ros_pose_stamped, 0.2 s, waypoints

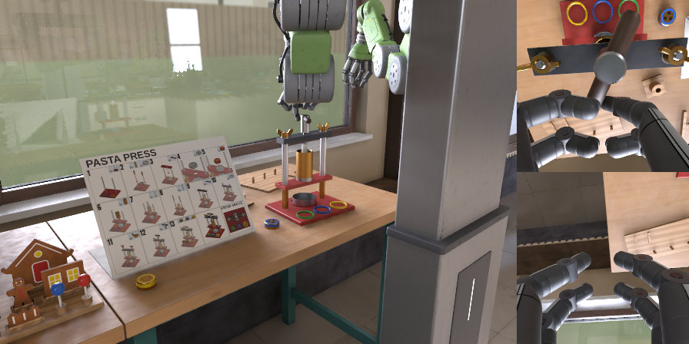R 537 -513 383, 24 -3 -97, 9 100 0, 22, tips 18 -19 146, 18 19 147, -18 19 147, -18 -19 147. L 487 -172 302, -3 1 -100, 18 98 1, 0, tips 0 4 149, 18 -11 108, -18 -11 108, -18 11 108. Base. Camera -466 766 509, 75 -60 -28, -63 -78 -2
right_pose: {position: {x: 0.5366, y: -0.5132, z: 0.3832}, orientation: {x: 0.046, y: 0.992, z: -0.008, w: 0.121}}
right_gripper: {position: 0.0221}
right_thumb: {thumb_x: 0.0185, thumb_y: -0.0191, thumb_z: 0.1461}
right_index: {index_x: 0.0184, index_y: 0.0190, index_z: 0.1467}
right_middle: {middle_x: -0.0184, middle_y: 0.0194, middle_z: 0.1467}
right_ring: {ring_x: -0.0184, ring_y: -0.0188, ring_z: 0.1465}
left_pose: {position: {x: 0.4874, y: -0.1721, z: 0.3022}, orientation: {x: -0.089, y: -0.996, z: -0.004, w: 0.015}}
left_gripper: {position: 0.0000}
left_thumb: {thumb_x: -0.0001, thumb_y: 0.0043, thumb_z: 0.1486}
left_index: {index_x: 0.0184, index_y: -0.0112, index_z: 0.1083}
left_middle: {middle_x: -0.0184, middle_y: -0.0111, middle_z: 0.1081}
left_ring: {ring_x: -0.0184, ring_y: 0.0113, ring_z: 0.1083}
base: {forward: 0.0000, left: 0.0000, turn_left: 0.000}

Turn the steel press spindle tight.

right_pose: {position: {x: 0.5353, y: -0.5133, z: 0.3839}, orientation: {x: 0.045, y: 0.992, z: -0.007, w: 0.121}}
right_gripper: {position: 0.0226}
right_index: {index_x: 0.0184, index_y: 0.0185, index_z: 0.1467}
right_middle: {middle_x: -0.0184, middle_y: 0.0192, middle_z: 0.1466}
right_ring: {ring_x: -0.0184, ring_y: -0.0199, ring_z: 0.1463}
left_pose: {position: {x: 0.4564, y: -0.1976, z: 0.3024}, orientation: {x: -0.089, y: -0.996, z: -0.001, w: 0.010}}
left_thumb: {thumb_x: 0.0000, thumb_y: 0.0018, thumb_z: 0.1478}
left_index: {index_x: 0.0184, index_y: -0.0117, index_z: 0.1086}
left_middle: {middle_x: -0.0184, middle_y: -0.0117, middle_z: 0.1088}
left_ring: {ring_x: -0.0184, ring_y: 0.0111, ring_z: 0.1087}
base: {forward: 0.0001, left: -0.0002, turn_left: 0.000}
